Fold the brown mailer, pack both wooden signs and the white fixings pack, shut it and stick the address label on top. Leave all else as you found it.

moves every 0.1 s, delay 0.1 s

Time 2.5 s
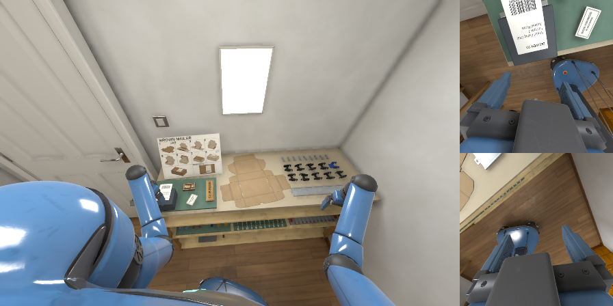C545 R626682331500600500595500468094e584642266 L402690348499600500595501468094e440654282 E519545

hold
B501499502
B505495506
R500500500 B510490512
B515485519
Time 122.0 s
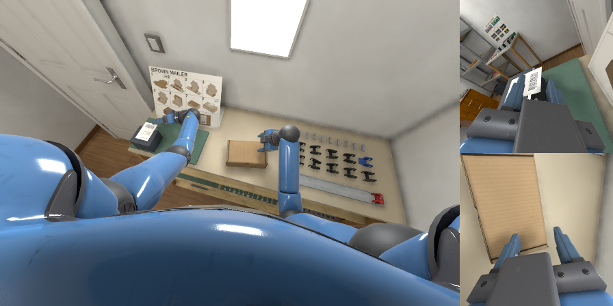C563 R540675352471589535505465593064e556650256 L394674387403524502519571568042e450632311 E509563

L490505493
L494499493
L497494495
L498492496
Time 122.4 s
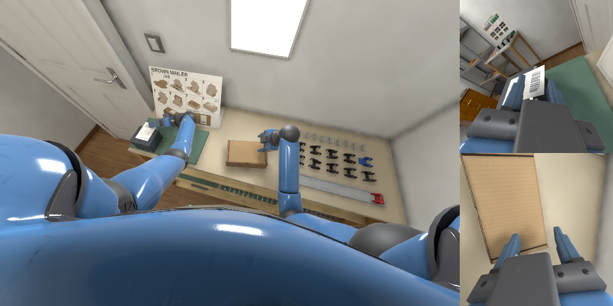C563 R540675352471589535505465593064e557650256 L390676384403525502520571568042e449634307 E509563

L499494498
hold
hold
R500500499500500500460 L500500499500500500460
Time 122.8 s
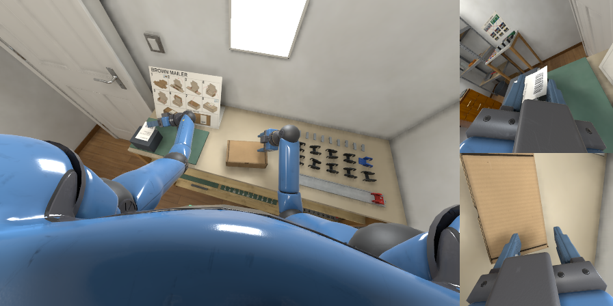C563 R540675352471589535505465593064e556650256 L390674383403525502520571568042e448636305 E509563

R500499499500500500460 L500500499500500500460
R500499500500500500460 L500500499500500500460
hold
R500500500500500500460 L499500498500499500461
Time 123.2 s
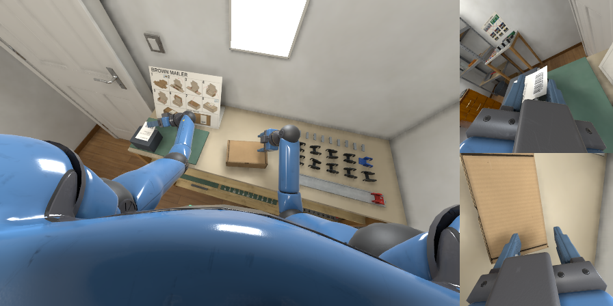C563 R540674352471589535505465593062e557650256 L390674383403525503520570568039e448636305 E509563

R500499499500500500462 L499501495499499500500
R499499498
hold
hold
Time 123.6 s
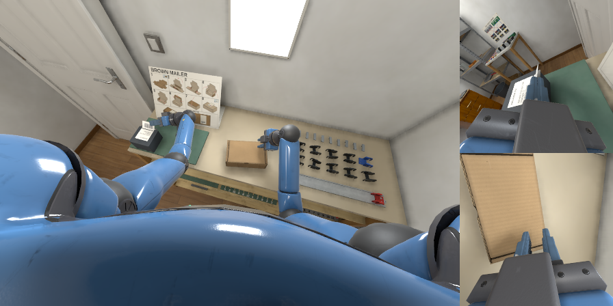C563 R540675352470589535505465594024e556650256 L389673384403524503520570568000e448636305 E509563

hold
R499499499 L499503497
R499499495 L500493499
R499499491501501500500 L502481500
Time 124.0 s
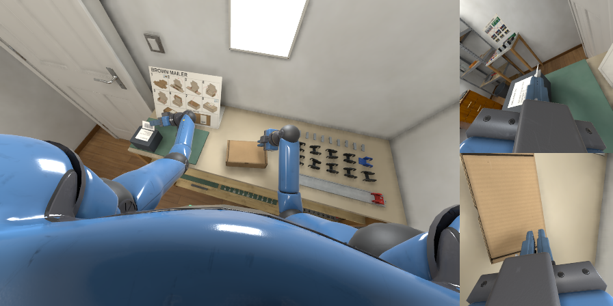C563 R540675352470589535505465594009e556650256 L390673383403524503519571568000e448636305 E509563

R500499493 L505469503
L509465504500501500500
L517464504500506502500
L525469502499513505500
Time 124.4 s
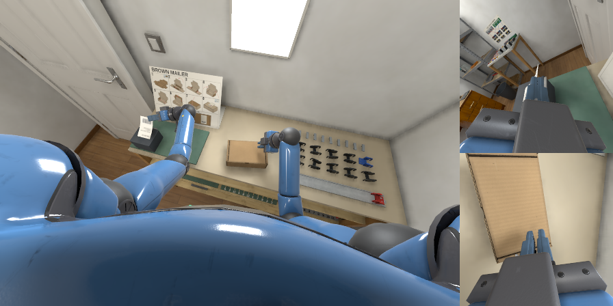C563 R540674350471589536506464593009e557651254 L392661385403525503520571568000e450637304 E509563

R500500500 L538482496499526510500
L550495490498537515500
L558502485497543516500
R500499498500500500500 L563504483497546515500
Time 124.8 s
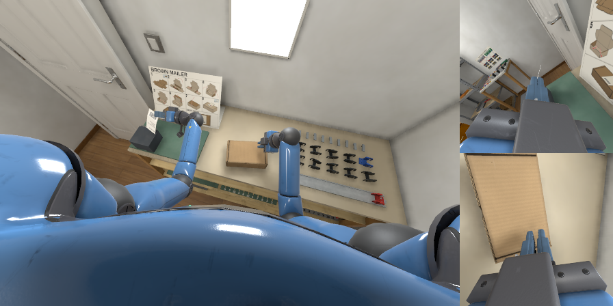C563 R540675349471589536506464593009e556651253 L408653383408513537533576556000e453647281 E509563

L567506483497547513500
L570507482496547512500
R500500501 L572508480497547512500
L574509476498547511500
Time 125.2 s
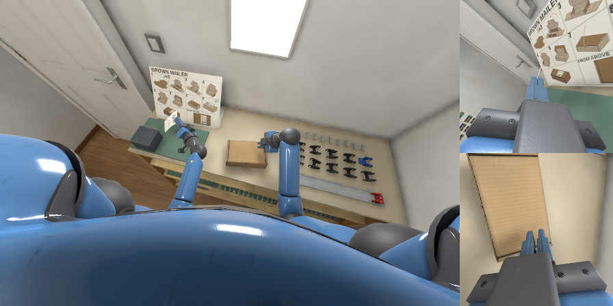C563 R540674349471589536506464593009e557651254 L437655376451502587545586523000e448652247 E509563

L575509472499547511500
L576508469500546511500
L575509467502546511500
L573509465504546511500
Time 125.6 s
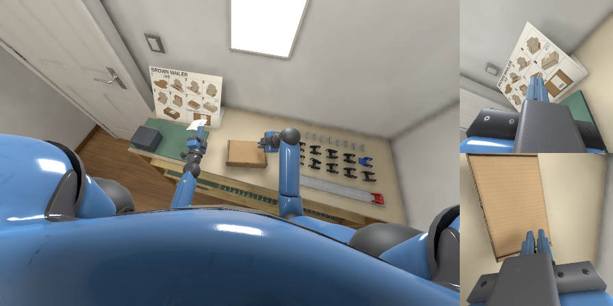C563 R540674349471589536506464593009e557651254 L469658364517501598535593493000e446648228 E509563

L571509462507547510500
L568510460507547509500
L560510461507544507500
L550511465506539506500
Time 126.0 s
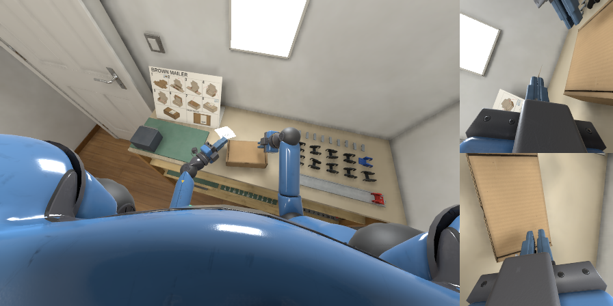C563 R540674349471589536506464593009e556651254 L500662348575501566512598486000e448649231 E509563

L533515476504528504500
L517517487501516502500
L507512494
L502504498500502500500
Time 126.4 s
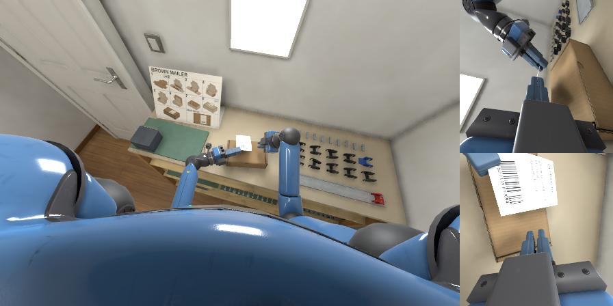C563 R540674349471589536506464593009e556651253 L515668337595503530500599490000e448651242 E509563

hold
hold
L500499495
L500499492
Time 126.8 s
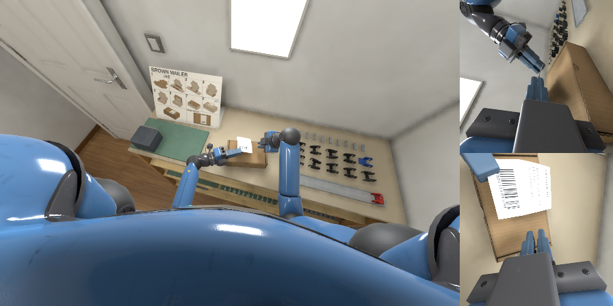C563 R540674349471589536506464593009e557651254 L515669337596503528500599490000e448651243 E509563

L500501494500499500500
L501503498
L500506499
L499508500
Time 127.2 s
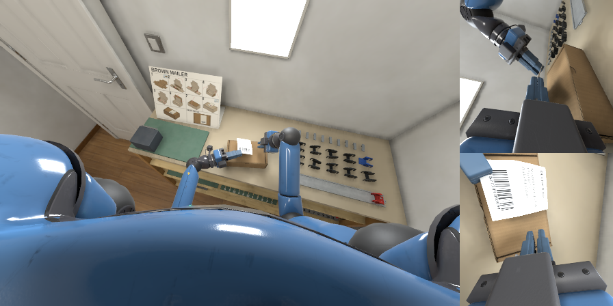C563 R540674349471589536506464593009e557651254 L515669335596503529500599490000e448651241 E509563

L498508500
R498500501499500500500 L497508499
R488501503495500500500 L497509498
R476503506490500501500 L497509497
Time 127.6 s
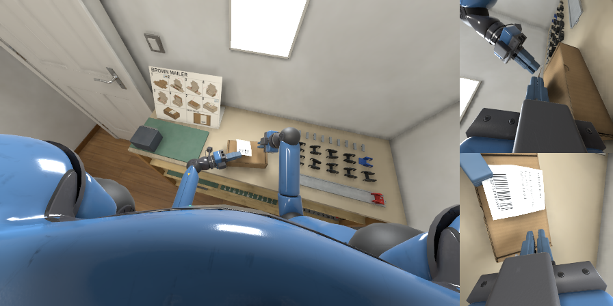C563 R540675349471589535506465593009e556650254 L514673334596503529500599490000e448651241 E509563

R463505509484500501500 L497509498
R455506512481500501500 L497508499
R457510512482500501500 L497506499
R465514509485500501500 L498504499
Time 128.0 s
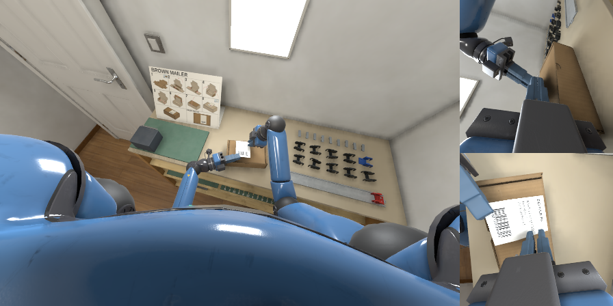C563 R525677353470594515506486599009e552646269 L513677334596503529500599490000e448651241 E509563

R480516504491500501500
R494516500
R500510499
R501506499
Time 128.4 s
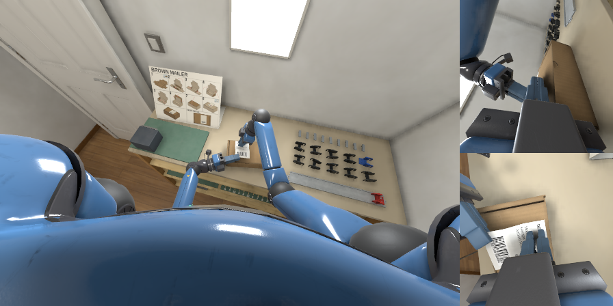C563 R515683356469595501506501600008e549642278 L513678334595503530500599490000e449651241 E509563

hold
hold
L501499498500502500514
hold
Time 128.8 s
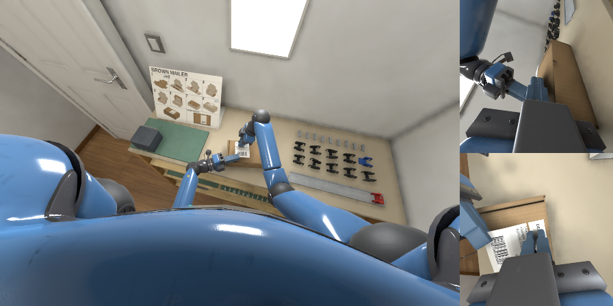C563 R515683356469595502506500600008e549642278 L513678334595503530500599489000e448651241 E509563

hold
hold
hold
hold
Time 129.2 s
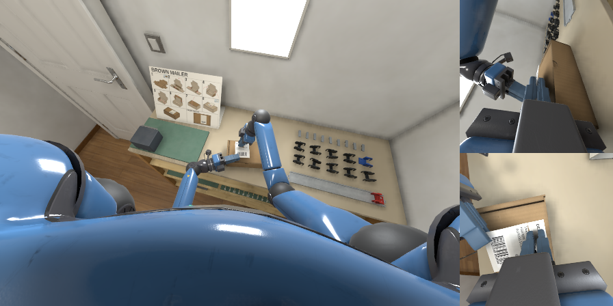C563 R515683356469595502506500600009e549642278 L513678334595504530500599489011e448651241 E509563

hold
L501498502
R501504499 L501496502
R500498498
